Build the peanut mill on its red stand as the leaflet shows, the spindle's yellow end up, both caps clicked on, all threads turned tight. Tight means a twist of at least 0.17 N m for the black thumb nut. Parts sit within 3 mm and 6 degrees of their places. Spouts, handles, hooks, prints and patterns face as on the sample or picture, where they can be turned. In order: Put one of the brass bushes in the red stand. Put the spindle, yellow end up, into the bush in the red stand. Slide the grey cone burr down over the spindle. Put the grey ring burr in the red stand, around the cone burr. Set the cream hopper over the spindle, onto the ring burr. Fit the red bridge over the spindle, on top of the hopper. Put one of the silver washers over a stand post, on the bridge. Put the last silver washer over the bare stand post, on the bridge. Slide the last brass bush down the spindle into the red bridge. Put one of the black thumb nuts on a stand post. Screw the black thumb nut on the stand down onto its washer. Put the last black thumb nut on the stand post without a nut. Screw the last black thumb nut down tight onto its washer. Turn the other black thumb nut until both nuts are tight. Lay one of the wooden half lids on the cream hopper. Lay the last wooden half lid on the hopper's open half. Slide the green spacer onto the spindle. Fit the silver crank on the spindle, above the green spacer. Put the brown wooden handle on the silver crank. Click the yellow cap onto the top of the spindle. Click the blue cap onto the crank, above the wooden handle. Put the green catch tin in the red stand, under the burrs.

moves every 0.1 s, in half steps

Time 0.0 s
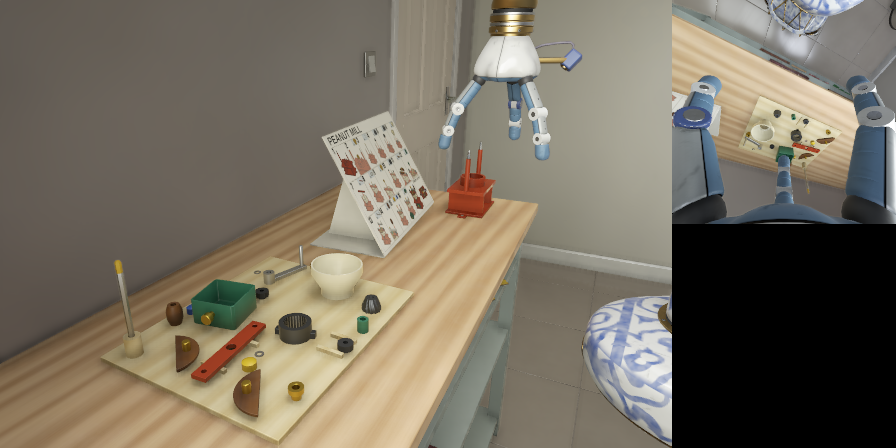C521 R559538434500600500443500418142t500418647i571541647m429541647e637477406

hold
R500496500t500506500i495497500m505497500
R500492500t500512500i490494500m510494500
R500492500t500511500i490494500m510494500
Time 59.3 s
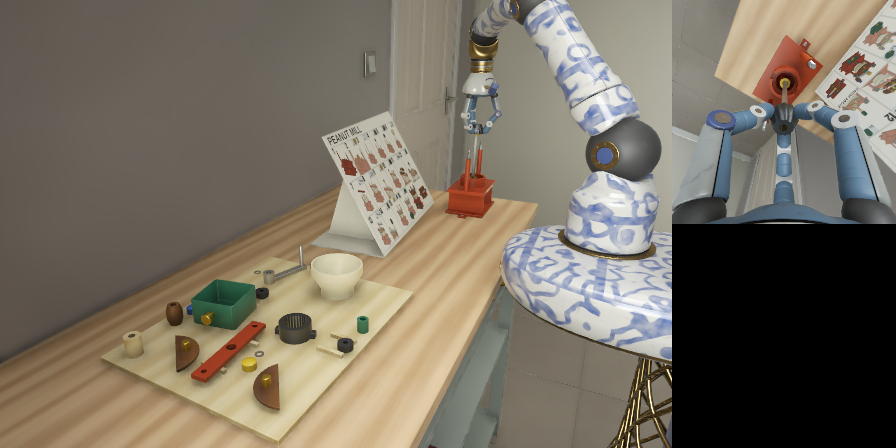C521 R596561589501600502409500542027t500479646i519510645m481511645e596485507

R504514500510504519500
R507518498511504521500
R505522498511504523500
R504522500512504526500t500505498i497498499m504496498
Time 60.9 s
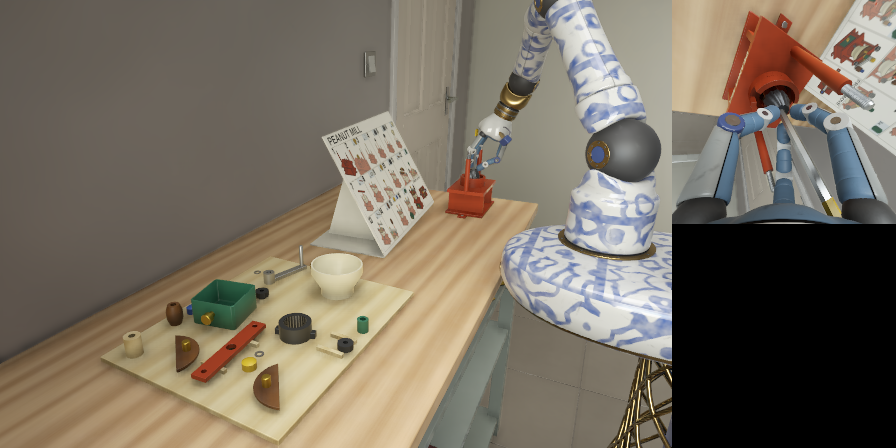C521 R597586589463591521421458545013t500487647i514508647m487507647e609483509

Rt500505500i495497500m505497500
Rt500501500i495497500m505498500
R500500500t500502498i497498498m503499498
Rt500506496i493496495m507496495
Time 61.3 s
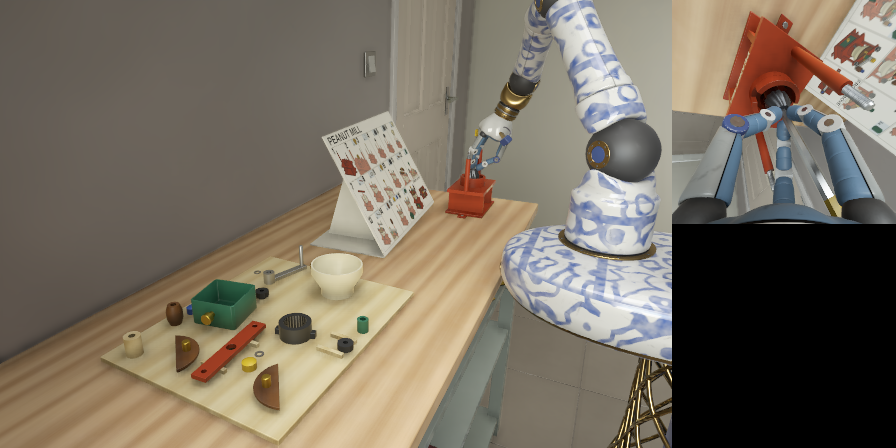C521 R597586589464591521421458545008t500489647i511506648m489506648e609483509

Rt500509495i489494493m510494493
Rt500508496i488494493m511494493
Rm511495494
Rt500503499i494497497m506498497
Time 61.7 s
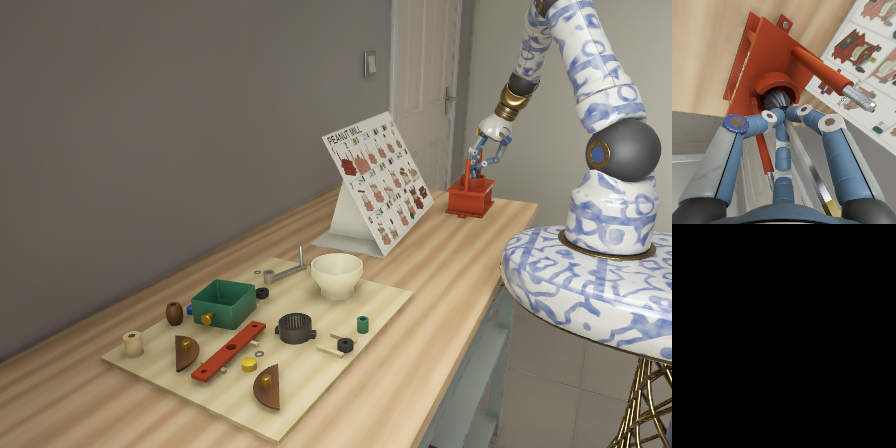C521 R597586589464591521421458545004t500492645i510505646m490504646e609483509

Rt500499500i501500500m500500501
Rt500499500i501501500m499501500
Rt500498500i501501500m499501500
Rt500498500i501501500m498501500
Rt500497500i502501500m498502500
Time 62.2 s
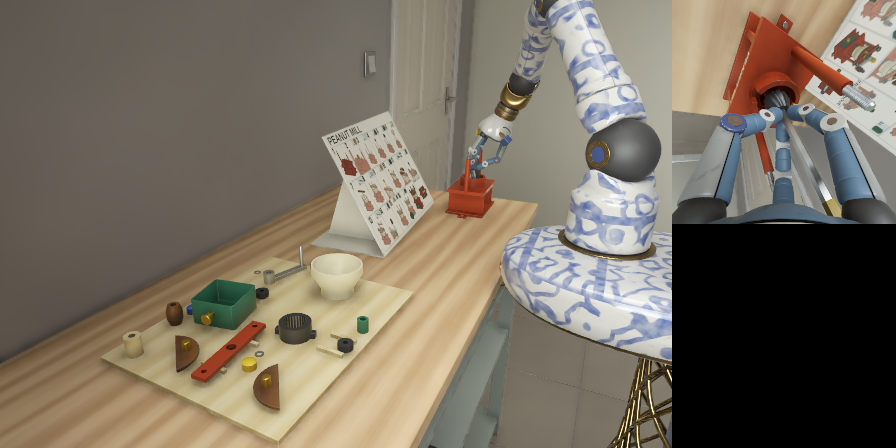C521 R597586589464591521421458545009t500489645i512506647m487506647e609483509

Rt500491501i507504500m493505500
Rt500485501i511507500m489508500
Rt500486501i511507500m490507500
hold
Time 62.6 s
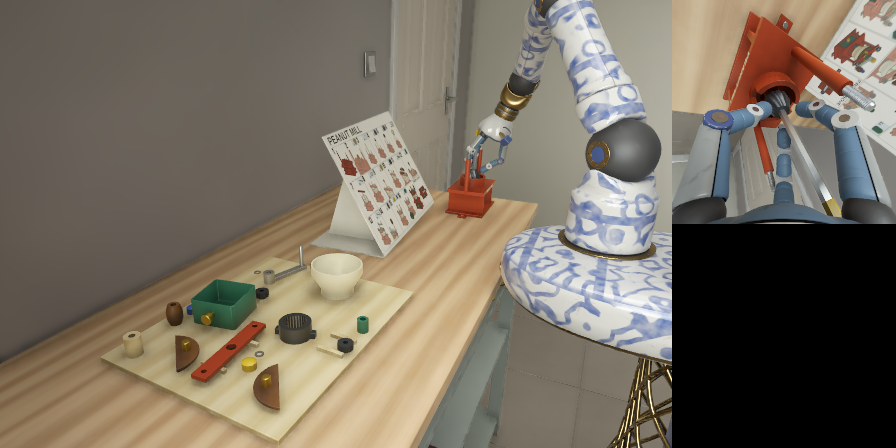C521 R597586589464591521421458545035t500474647i522512647m478513646e609483509

Rt500496500
hold
R500494500
R500482500
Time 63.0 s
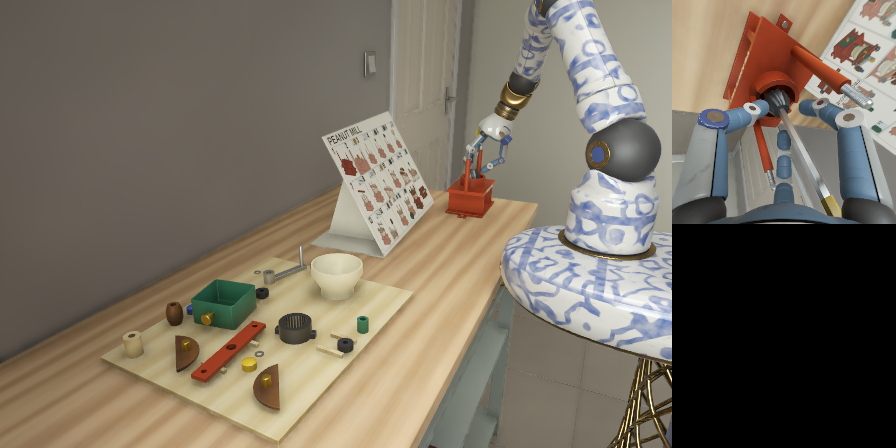C521 R597585589464591521421458544040t500472647i525514647m476514647e609483509

R500460500
R500436500
R501416498
R501402498
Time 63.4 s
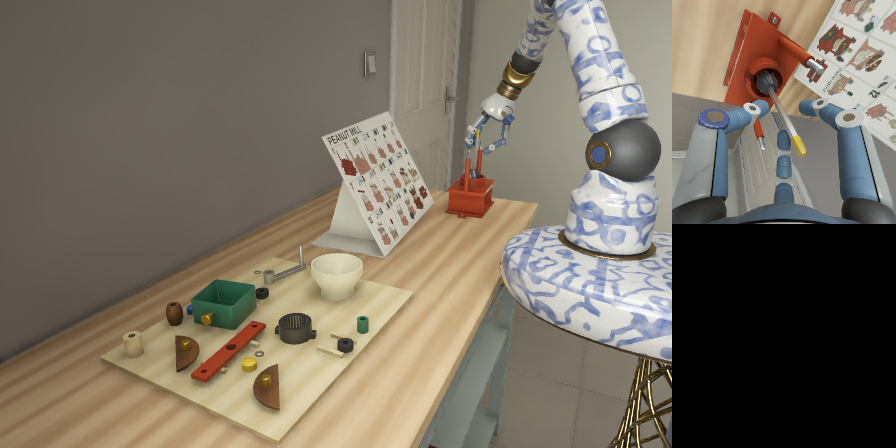C521 R597570589464591521421458544040t500472647i525514647m476514647e609479503

R498408499
R499424497500498500500
R490448488499494497500
R475466469500488496500
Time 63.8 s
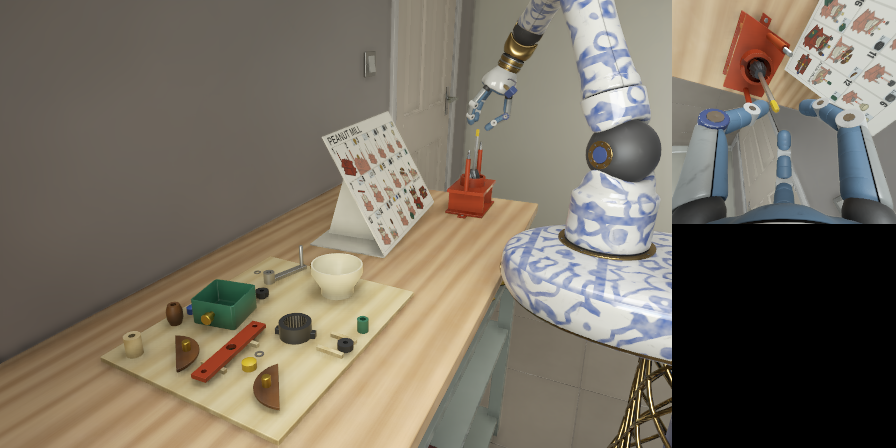C521 R596555587464591520419459542040t500472647i525514647m476514647e610475497

R457486450500484494500t500494500i505503500m495503500
R439500430500480494500t500489500i509506500m490506500
R422510418500478494500t500485500i513508500m486508500
R413516412501480492500t500489500i511506500
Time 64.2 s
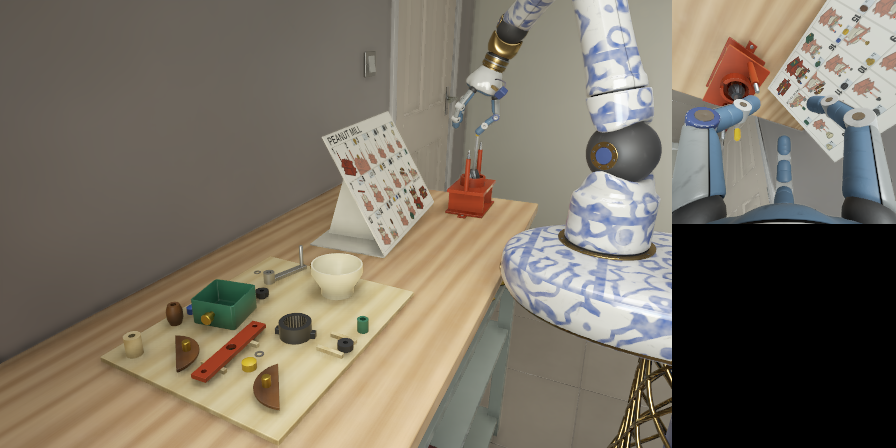C521 R581555571466593516412463529065t500459647i535520647m465520647e609470486

R409518413498482493500
R407518412498484495500
R408516415500484496500t500499500i501501500
R411516413500486496500
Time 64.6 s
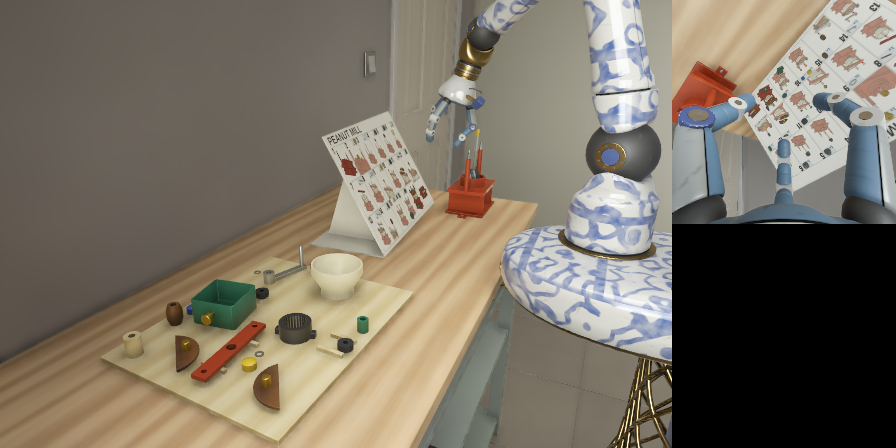C521 R560559551469594512407467518074t500455647i539522647m461522646e609467476

R409518411500486496500
R412518410499486497500
R413516406499488497500
R419516404499490497500
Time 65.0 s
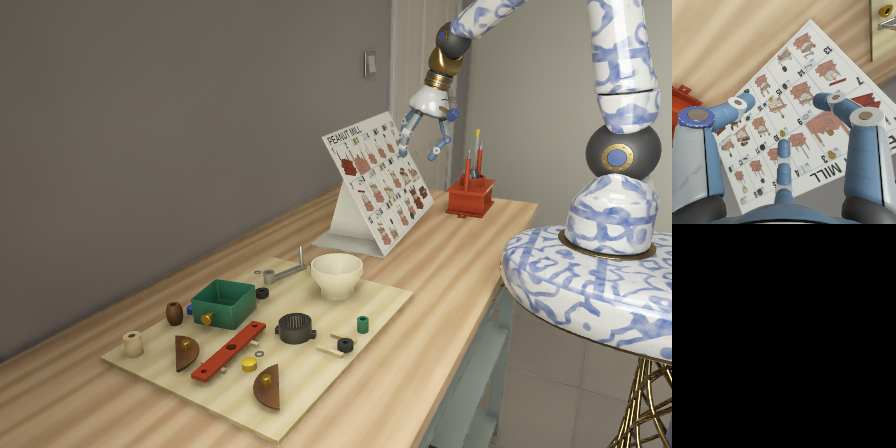C521 R541563531471595509405470509074t500455647i539523647m461522646e607466470

R421516402499488497500
R424516401499488497500
R428518396499488497500
R432518396498488499500
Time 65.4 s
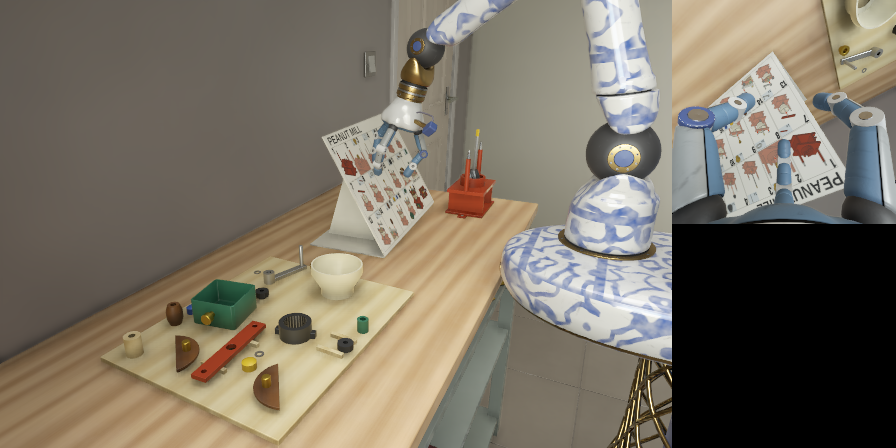C521 R524567508473596506404473501074t500455647i539523647m461522646e603467467

R435518393498488499500
R437518389499488497500
R439520388499488497500e460510476
R441522388498488499500
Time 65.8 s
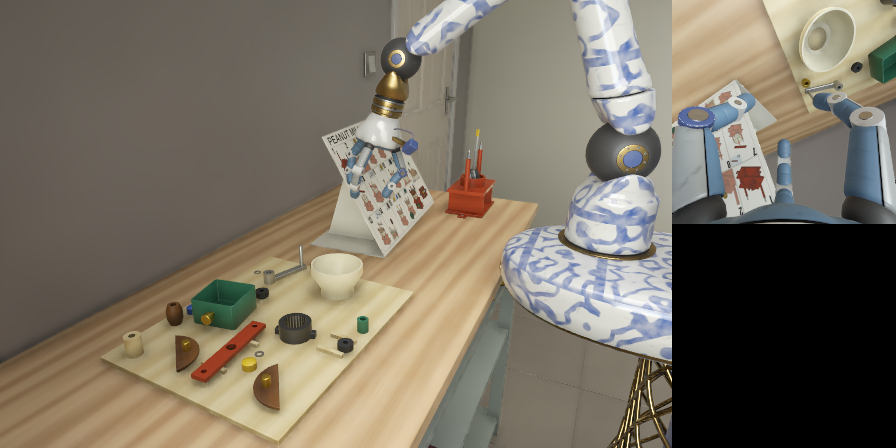C521 R510572483475597503404475493074t500455647i539523647m461522646e595468463

R446524388498486499500
R448526387499484497500
R448530387497484497500
R448534387497482497500
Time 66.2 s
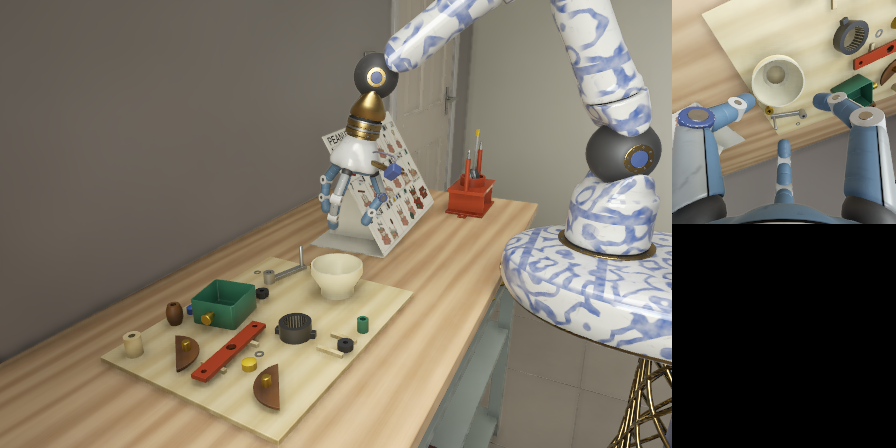C521 R499578458477597499404477482074t500455647i539523647m461522646e584473458

R449540389496480499500
R451544392498480499500
R452552399498478499500
R457558409496478499500
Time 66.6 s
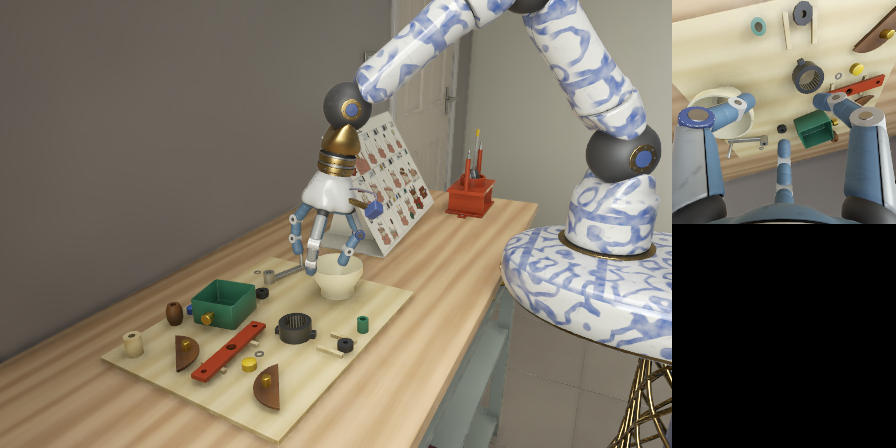C521 R488589434480598495408479467074t500455647i539523647m461522646e571481451

R466560432496482499500
R478558462498486499500
R490550481497492501500
R498534495497496501500
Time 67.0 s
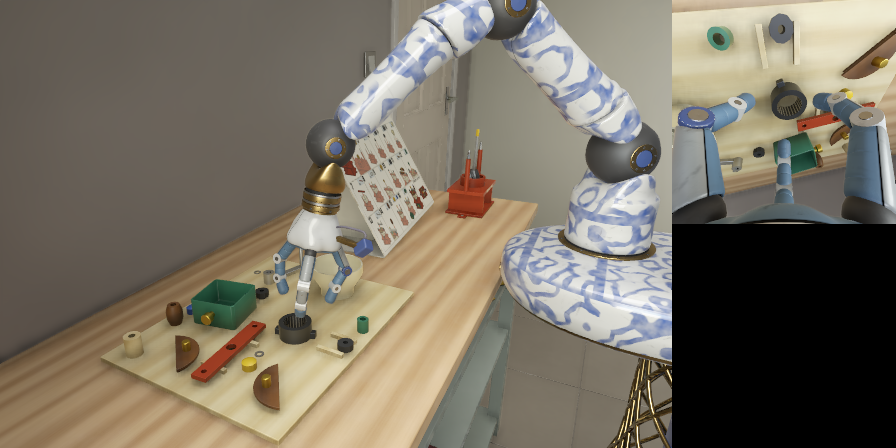C521 R484601426481598491411479460074t500455647i539523647m461522646e561490447

R500518500
R501508503
hold
hold
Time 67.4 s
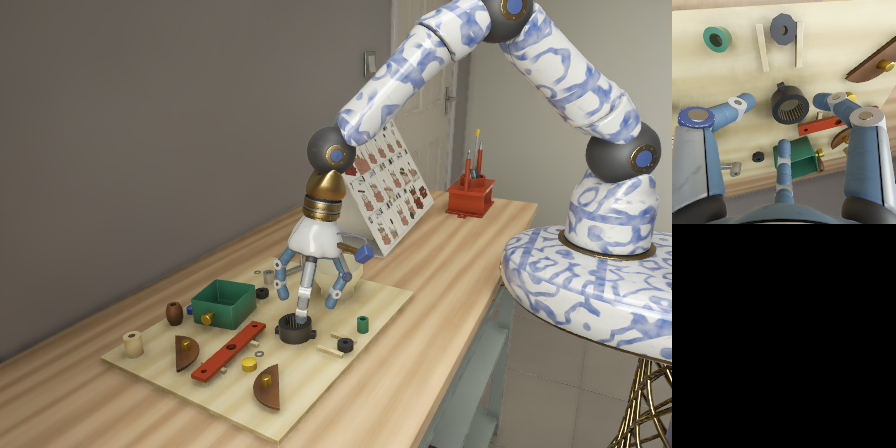C521 R484603426481598491411479459074t500455647i539523647m461522646e560492448

hold
hold
R499510502
R499522504
R499532504500498500500
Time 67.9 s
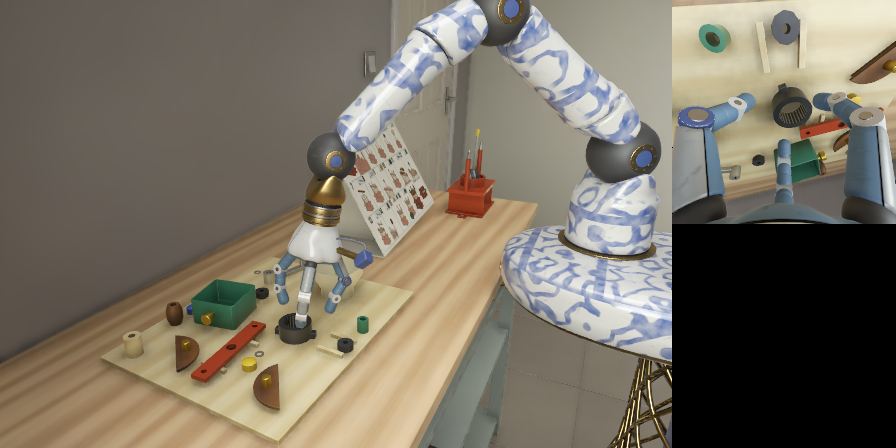C521 R484606427481598491411479459074t500455647i539523647m461522646e559493448

R499536502
R500528500
R500518500
R500508500
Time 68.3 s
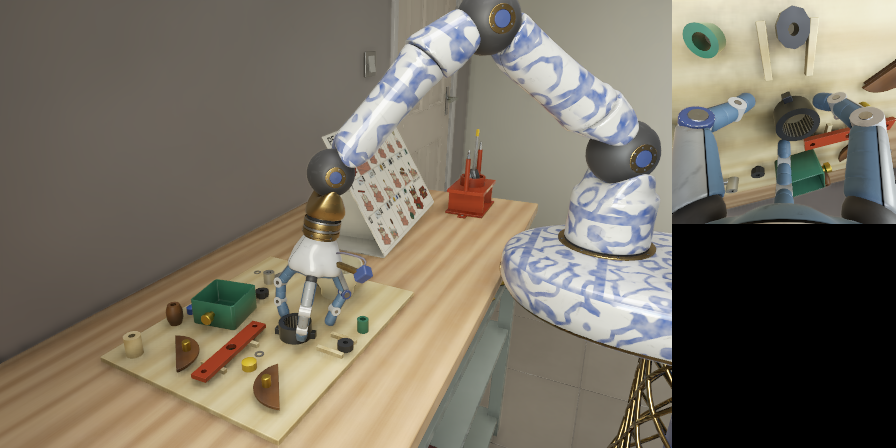C521 R484611427481598491411479459074t500455647i539523647m461522646e556496448

hold
Rt500503500i497499500m502499500
Rt500508500i493496500m507496500
Rt500503500i496498500m504498500
Rt500514497i483490495m518490495
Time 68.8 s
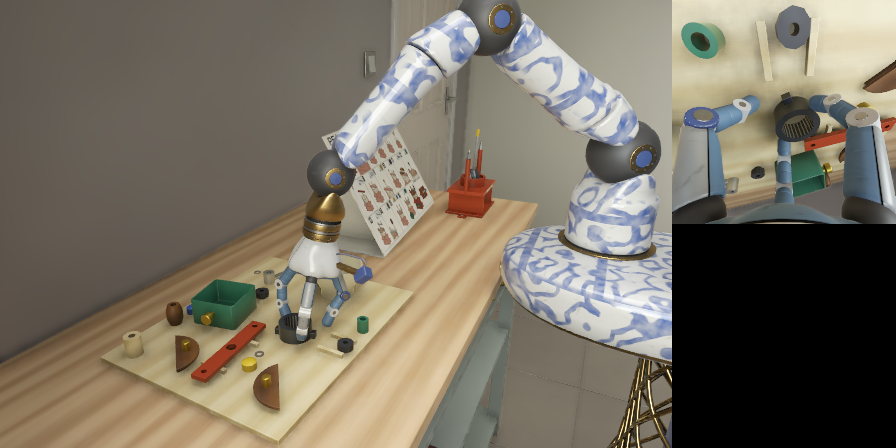C521 R484612427481598491411479459063t500461646i534520647m466520646e556496447

Rt500525491i469482486m531482486
Rt500532486i460477477m539478477
Rt500520490i462483479m538483479
Rt500487506i499503502m501503502
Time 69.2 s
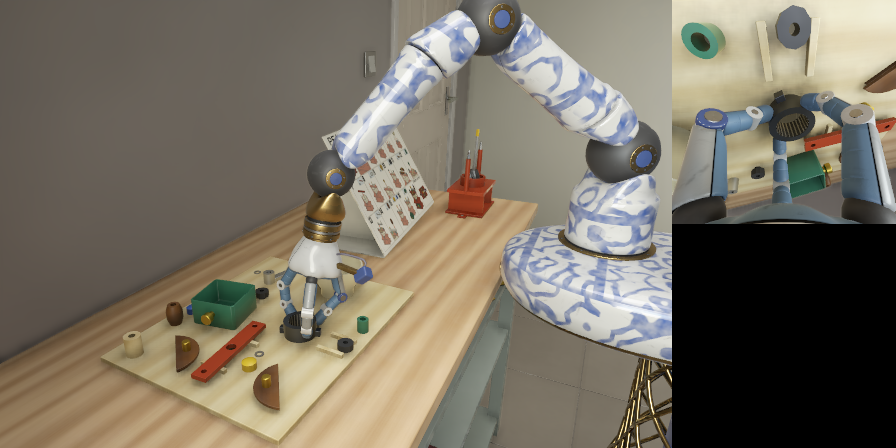C521 R484612427481598491411479459043t500478641i532510645m468511644e556496448

Rt500484507i499505503m501504503
Rt500483507i498506503m502505503
Rt500495502i496505501m504505501
Rt500502499i494505500m506505500
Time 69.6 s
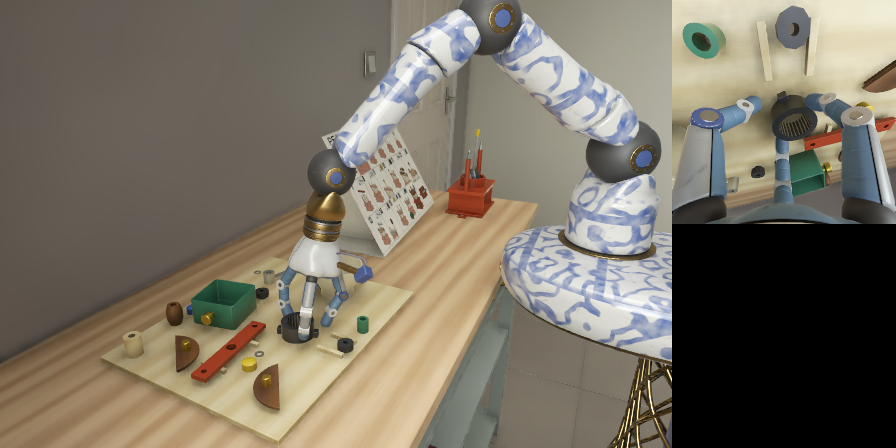C521 R484611427481598491411479459058t500463648i534517648m467517648e556496448

Ri492505499m507504499
Rt500503499m507503499
R500498500t500501500i491501499m508501499
R500492500i491500498m509499499
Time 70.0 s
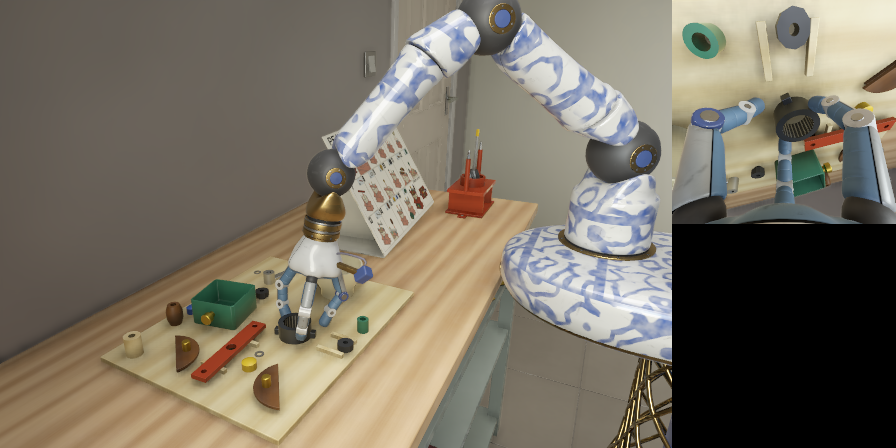C521 R484611427481598491411479459059t500466647i533521648m467521648e556496448

R500480500i490498498m510498498
R500462500i490497497m510497498
R502450501i489497497m511496497
R502456501i489497497m512496497
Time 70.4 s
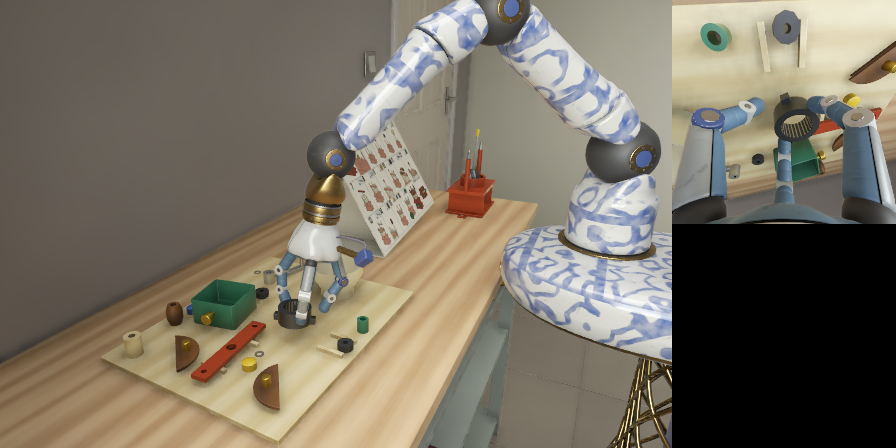C521 R484603427481598491411479459057t500466647i532519648m467519648e559492448

R500468500i488497497
R499484502i488497496m513496496
Ri487497496m514496496
R500498500i487497496m515496496
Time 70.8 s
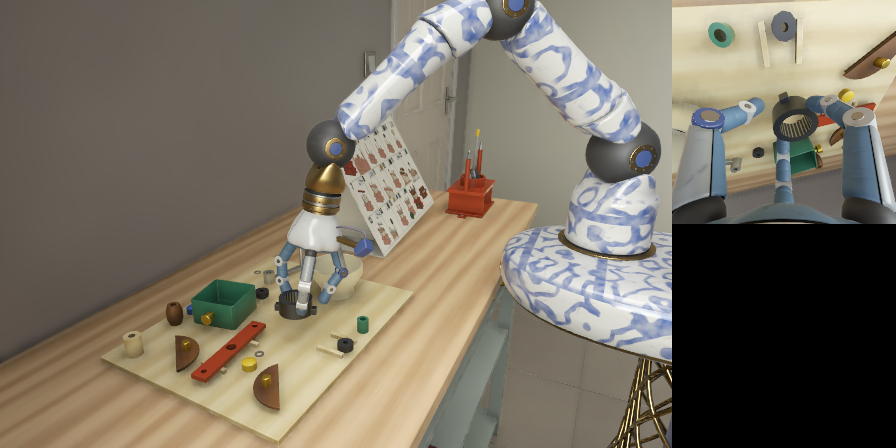C521 R484601427481598491411479459056t500466647i532518647m467517647e560491448

Ri486497496m515497496
Rm516497496
R502498501i485497496m516497495
R503490503i484497496m517497495
